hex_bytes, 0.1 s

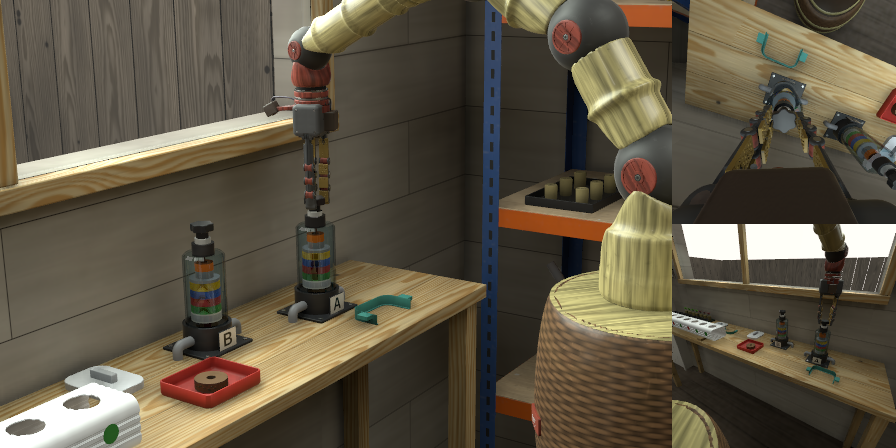R -51 465 2013, 0 100 0, -24 0 -97, 36. Base. Camera 695, -1 25 97, 100 2 0

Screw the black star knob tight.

8008008008027FC84DCB4800800800
